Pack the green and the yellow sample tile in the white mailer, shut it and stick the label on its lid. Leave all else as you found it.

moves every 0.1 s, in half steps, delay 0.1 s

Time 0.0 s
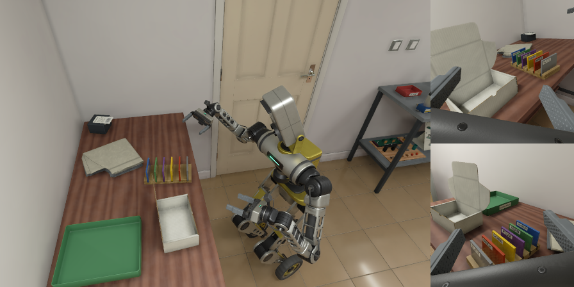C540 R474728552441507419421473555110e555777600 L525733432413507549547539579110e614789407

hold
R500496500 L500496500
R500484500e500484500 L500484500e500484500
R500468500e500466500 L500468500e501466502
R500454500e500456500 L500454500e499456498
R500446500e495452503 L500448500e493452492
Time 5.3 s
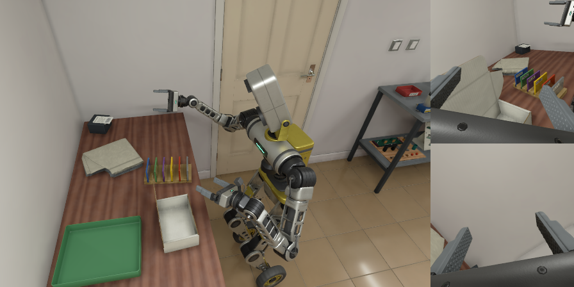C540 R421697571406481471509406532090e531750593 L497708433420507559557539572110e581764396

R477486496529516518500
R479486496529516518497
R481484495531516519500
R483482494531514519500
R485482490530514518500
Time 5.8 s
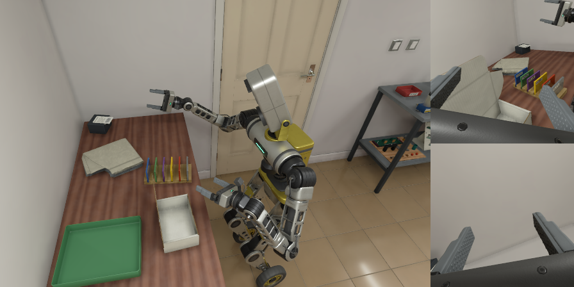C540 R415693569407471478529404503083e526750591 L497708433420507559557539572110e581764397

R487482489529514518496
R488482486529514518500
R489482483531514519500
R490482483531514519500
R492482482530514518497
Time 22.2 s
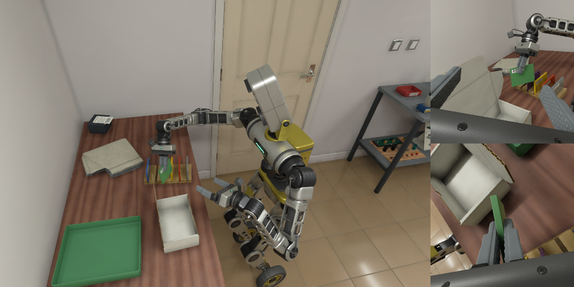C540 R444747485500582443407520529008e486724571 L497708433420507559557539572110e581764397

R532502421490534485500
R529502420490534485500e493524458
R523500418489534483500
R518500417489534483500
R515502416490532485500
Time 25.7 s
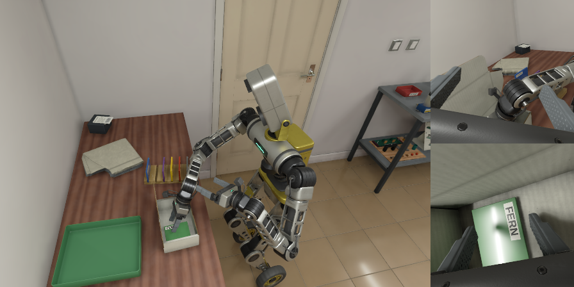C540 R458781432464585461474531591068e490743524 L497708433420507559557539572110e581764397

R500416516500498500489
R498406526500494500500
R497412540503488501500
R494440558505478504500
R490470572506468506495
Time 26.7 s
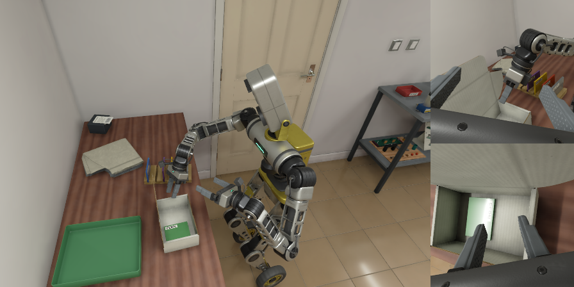C540 R455756458474585454441523577044e483733550 L497708433420507560557539572110e581764397

R491500574506464506500
R492500573506462506500
R492500573506462506496
R491500574505464509500
R491500574505464509500
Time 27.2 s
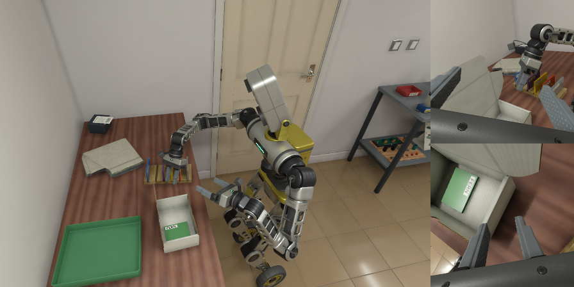C540 R453756478485586451417516553036e487729569 L497708433420507560557539572110e581764397

R492500573507464508500
R491502574506464506492
R490502577506464506500
R491500578507464508500
R492500576507464508500
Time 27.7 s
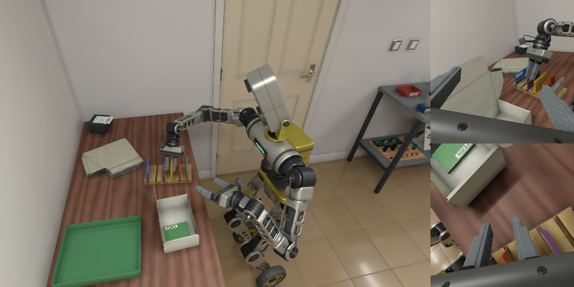C540 R450756498495588452403508524028e493724582 L497708433420507560557539572110e581764397

R492500573506464506500
R492500564506470506500
R493500550505478504500
R496502534502486503500
R498502522501490502500
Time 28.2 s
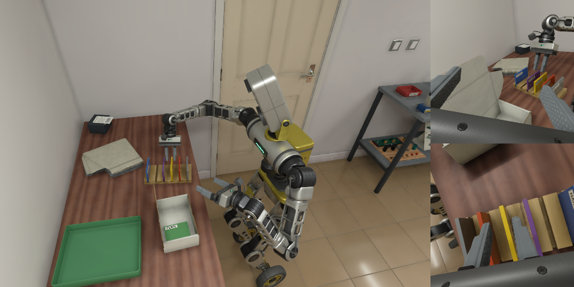C540 R448755516503590456400501496028e498720589 L497708433420507559557539572110e581764397

R499500510
hold
hold
hold
R500530496
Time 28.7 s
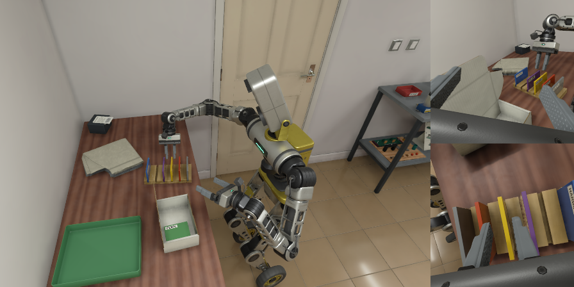C540 R448756519504590456400501491028e498719590 L497708433420507559557539572110e581764397

R501558493501502502500
R501568490
R501560490
R500552488
R500540491
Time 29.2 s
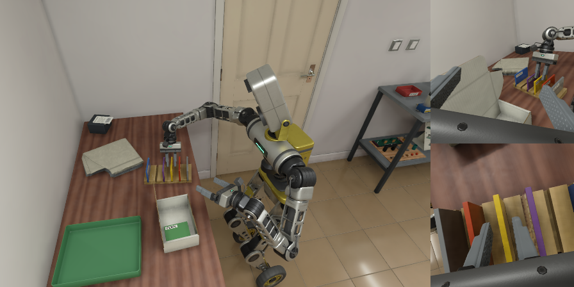C540 R448770517503590457400500492028e499723590 L497708433420507559557539572110e581764397

R502522495
R501508497
hold
R500500500502500499472
hold
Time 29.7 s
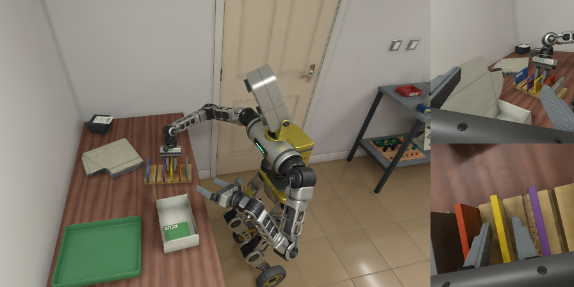C540 R448774515503590457400500492026e499725589 L497708433420507559557539572110e581764397

hold
hold
R500496500
R500482500
R498466501
R498450501
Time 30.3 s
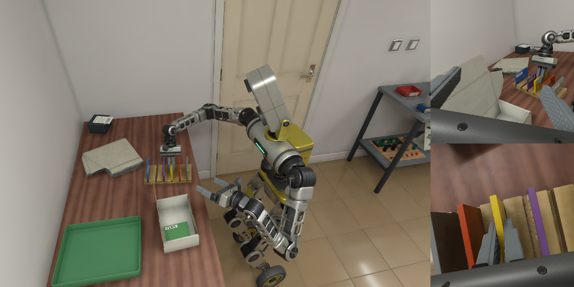C540 R448772515504590457400500492008e499725588 L497708433420507559557539572110e581764397

R500438500
R501422497
R502416499
R500424500
R500442500
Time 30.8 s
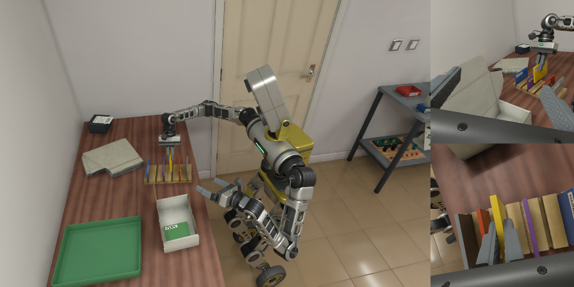C540 R448753515503590457400500492008e497720588 L497708433420507559557539572110e581764397

R500468500
hold
hold
hold
hold
R507500480496508497500 L493496495496496505497
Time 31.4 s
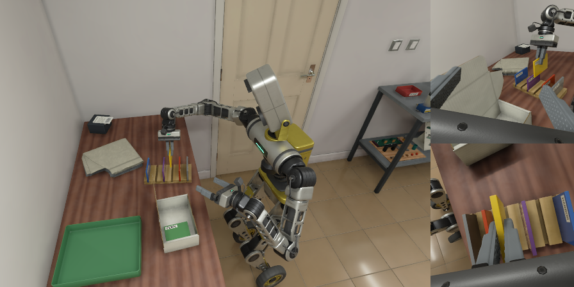C540 R448747515504590457400500492008e495718588 L497708433420507559557539572110e581764397

R515502457494516494500 L483488489492492511500
R522502440492524490500 L473482481489490517500
R527502430490528487500 L465478474485486522497
R528502423490532485500 L462474473481484527500
R527502421489532483500 L463472470479482528500
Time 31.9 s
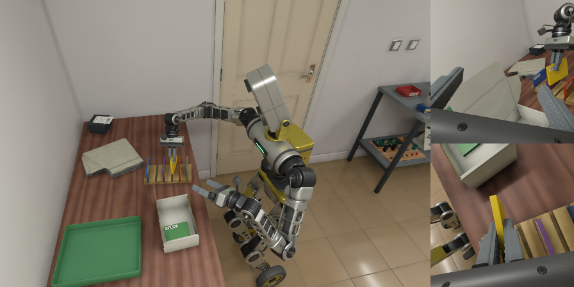C540 R453747502502587451401509511008e494721585 L490703428414501551544554572104e578763397

R525502422489532483500 L466472471478482526500
R523502421488532486500 L467470473478482526496
R517502420488532486500 L469470474478482526500
R514502419490532485500 L472472474477482524497
R510502419490534485500 L473472476477482524500
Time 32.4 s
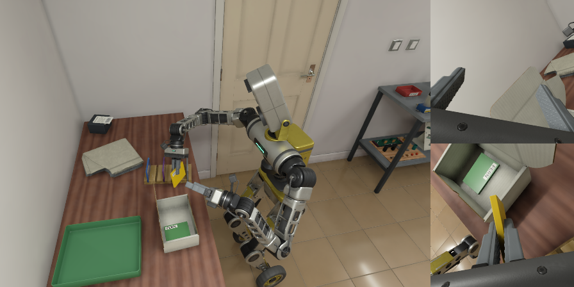C540 R459748480498582442411525538008e489726575 L481696421408488538517576563097e573762397

R506500419490534485500 L476470477477482524500
R498502419489532483500 L477470479476482523500
R496502418489532483500 L479470479476482523497
R492504420490534485500 L480472481476482523500
R489502419488534486500 L484470484473482522500
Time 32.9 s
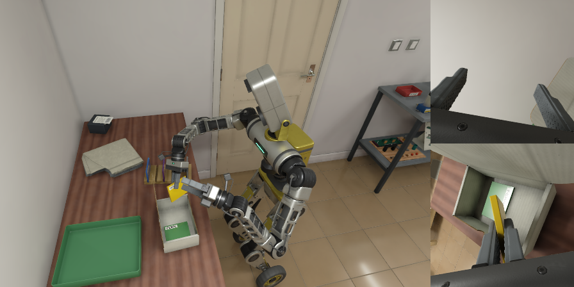C540 R460749458491577436431541559008e485731560 L475688415407476526490589545094e568760397

R488506420488532486500 L487470484473480522500
R490514423490532485500 L488470486473482522497
R493530430490532485500 L487470489473482522500
R496548438490532485500 L489472488474482519500
R498570451490532487500 L492472493474482519500
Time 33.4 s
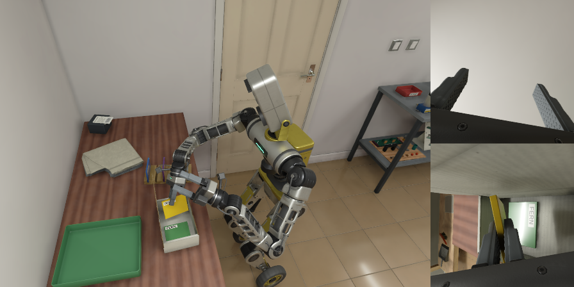C540 R457754438482572433457556571008e484736542 L471680411409463518466592518091e565758396

R501584465490530487500 L492472493472482520496
R504582477492522490500e525540488 L494472497472482520500
R504568486494516494500 L495472498472482520500
R502548495 L496472500472482520500
R502536499499504498516 L497472499471482518497
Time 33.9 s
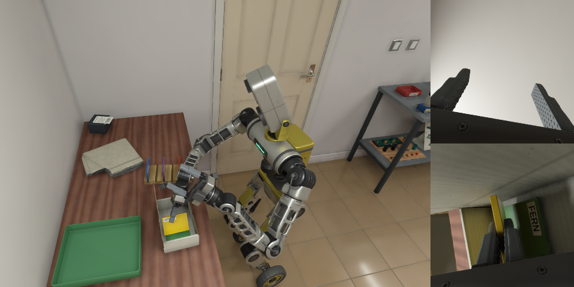C540 R458773430474569433478563574008e491747536 L469672410414451515449585487087e562755394

R500518500 L497474502473482517500
R500508500499500498527 L498476505474482519500
R498504501 L499476507472482520500
R499510503503500501520 L500476509471482518497
R501514502511500503500 L501476511471484518500
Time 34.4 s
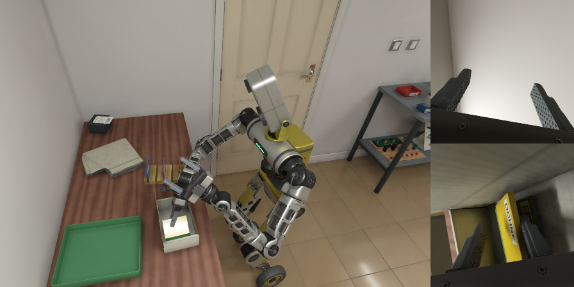C540 R458777430474569433479564574063e492749536 L468665411421440515440568457081e559752392

R501516502519500505505 L501480513471484518500
R499512503527500508500 L501480513471482518500
R498510505534500508500 L502482515471482518500
R495508512538500511500 L503482517471484518500
R496510518535500510500 L503484517471484518497
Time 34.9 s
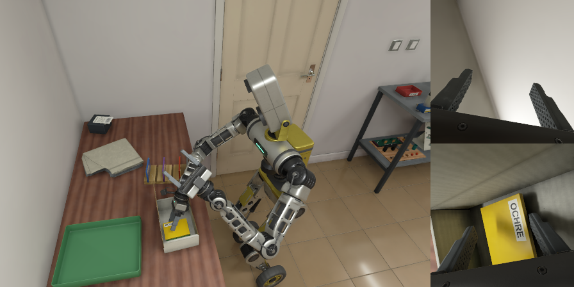C540 R457781431469581450476544586073e491746530 L469660415430432520440542432081e557749390

R496506514522500506500 L502484520471484518500
R498502505 L503486521471484518500
L504488523471482518500
L504490523472484520496
L503490526472484520500
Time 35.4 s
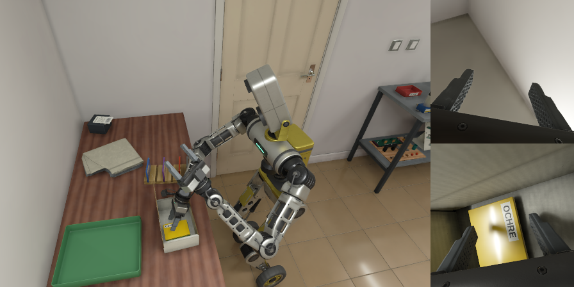C540 R457782433466586461474531592073e489742525 L470656420438427529447511416074e555745388

L501494527471484518500
R500500500 L504494528469484519500
L504496528469486519497
L502498529471486518500
L502500529472486520500
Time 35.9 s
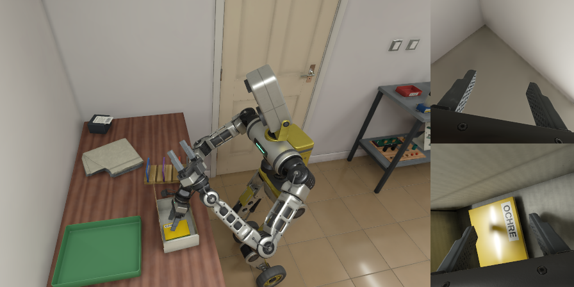C540 R457782433466586461474531591073e489742525 L470654428446426541461478411071e553741387

L502502529470486521500
L501504531469486519497
L501506531469486519500
L501508531470488521500
L500512530470488521500
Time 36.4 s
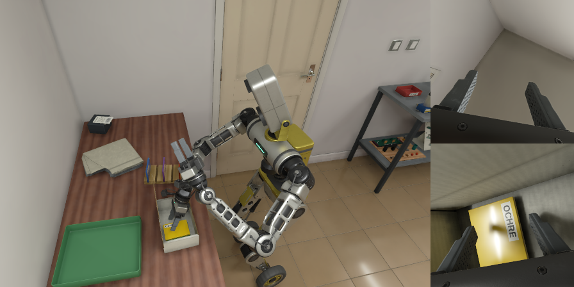C540 R457782433466586461474531591073e489743525 L471655436454430555479449417068e551737386

L500512530470488521496
L500514530469488519500
L500516530469490519500
L499518528470490521500
L498520529469490522497
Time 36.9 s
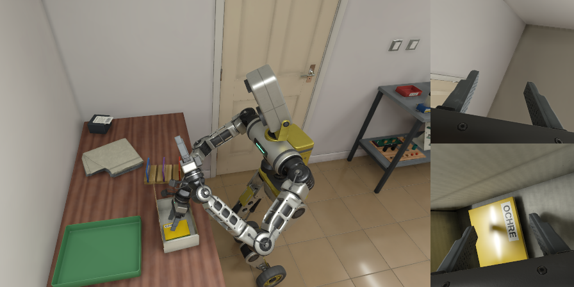C540 R457782433466586461474531591073e489743525 L471659444460439569499425434064e549734385

L498522529469490522500e490490503
L497526527469492522500
L496528525469492519500
L496526521471492518500
L498516513482496512500
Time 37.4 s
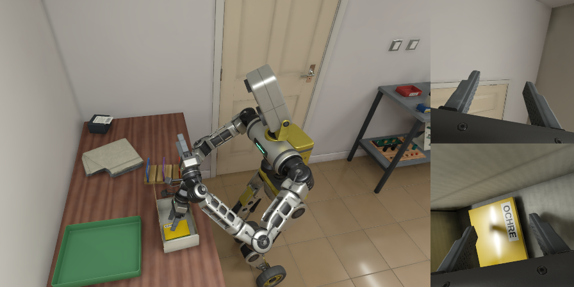C540 R457782433466586461474531591073e489742525 L470666451464454581520411458061e547731385

hold
hold
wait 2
L498514508486498508500
L495528516473494517497
L495534519469494522500
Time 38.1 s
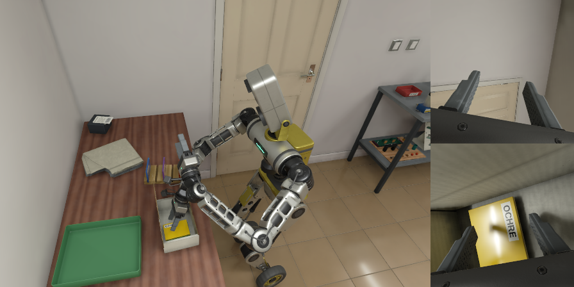C540 R457782433466586461474531591073e489742525 L469668453466459584526409467061e546729385

L494536517468496520500
L493538516468496520500
L493540513468496520497
L494540510468498520500
L493540508467498518500
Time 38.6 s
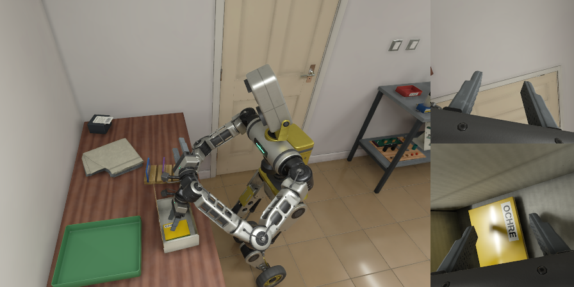C540 R457782433466586461474531591073e489742525 L468678457468479592545411495055e544725384

L491542505467500518500
L492544502467500518496
L491544500467500518500
L491544496464500518500
L492544493464502518500
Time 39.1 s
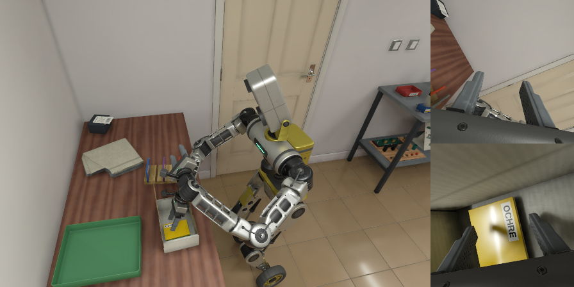C540 R457782433466586461474531591073e489742525 L466690458469503595560423522051e543721384

L491544491466504517497
L490544487465504515500
L491544484465504515500
L492542482467504514500
L492540482470504512500
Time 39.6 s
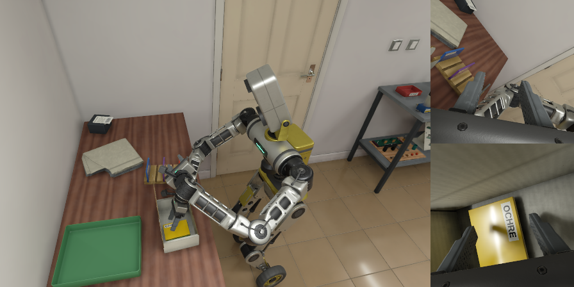C540 R457782433466586461474531591073e489742525 L463700456469526591570442541048e542715383

L494530485477504508500
L496520489485502506500
hold
L499504498497500502500
L500500500
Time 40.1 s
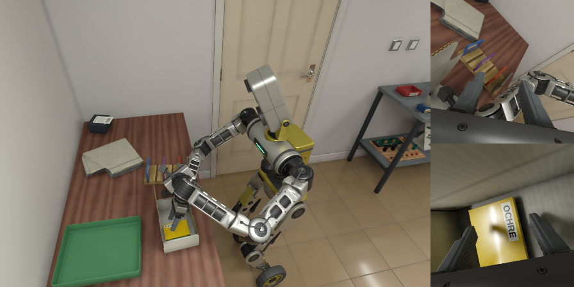C540 R457782433466586461474531591073e489742525 L462708452469542585576458549048e542713383

hold
hold
hold
L501504493497502499500
L502508483490504499500
L503512469484506500500
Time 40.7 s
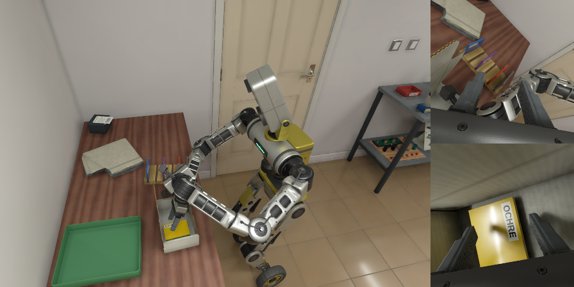C540 R457782433466586461474531591073e489742525 L462709451470544584577459549048e542713383

R500496500500500500495 L504518457478508501496
R501480502 L505524447472510499500
R501458506500500500490 L506524440468510500500
R500432512 L506526437465510499500
R500412516502498499491 L505526435463512500496
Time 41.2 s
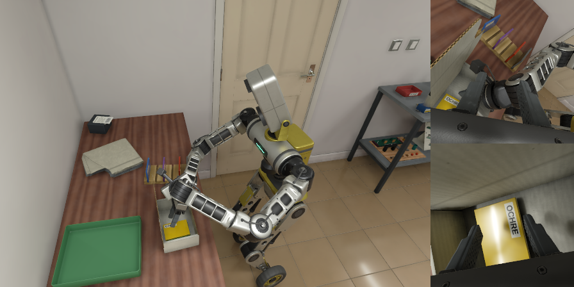C540 R457776434466585461474531591058e488741526 L463714438476564573581471551044e542707382

R501402527504490500500 L505526435463512500500
R501404538508482502500 L504524436465512499500
R501420547511474503500 L504524436466512501500
R500440550515468503495 L506524437466512501492
R500456550515464503500 L505524435465512499500
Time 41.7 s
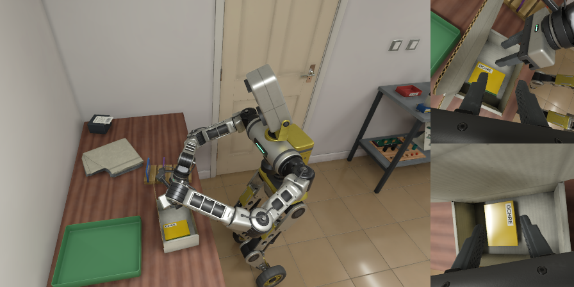C540 R457752444470587462460525588044e482730531 L464721421483584551587488549032e541700383

R500460550515464503500 L504524434465512499500
R500462550515464503500 L501522436466512501500
R500462550516464505495 L497522437466510501500
R500464550516464505500 L488522445463510500500
R500464550515466503500 L479520454463512500500
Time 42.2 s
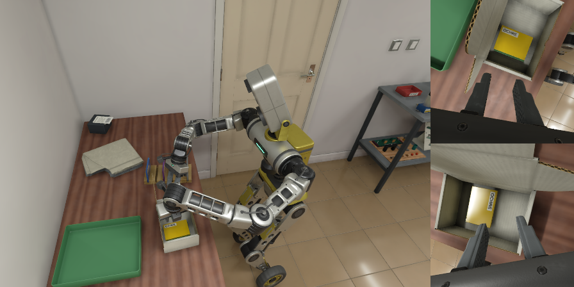C540 R457741457479592466432511572039e478722540 L465727403488596524591502541032e541696383

R499462548515466503500 L471516464468512500500
R499462548515464503493 L466514471472510499500
R499462551517464502500e495454532 L469512481478508501500
R499464551517464502500e496440539 L476506490482506501500
R494468542516466505500e499446530 L488502495
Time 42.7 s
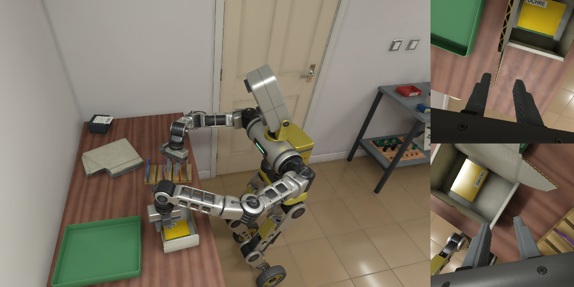C540 R457731471486596474412500547032e477713547 L457731395489599499595510530032e534692391

R488474532515466503500e499450514
R477484517515464503500e498458501
R469492506515464503500e498470485 L498500501e502498499
R461504492515464503500
R454512480516464505500
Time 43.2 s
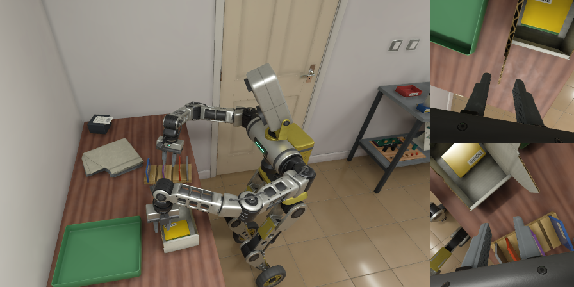C540 R452726476490598484401492515032e476700550 L456731395489599497595511530032e533692393

R450516473516464505500
R450516473515466506500
R453516473514468504500
R457514476512472505500
R469512481509478504500
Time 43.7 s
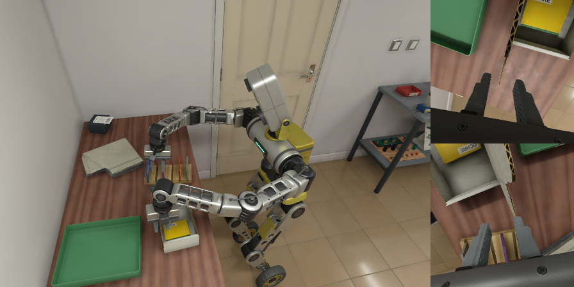C540 R440730470490599494402489485032e476697535 L456731395489599497595511530032e533692393

R480508488505486502500
R490502494503492501500
hold
hold
hold
R497518499 L499518498
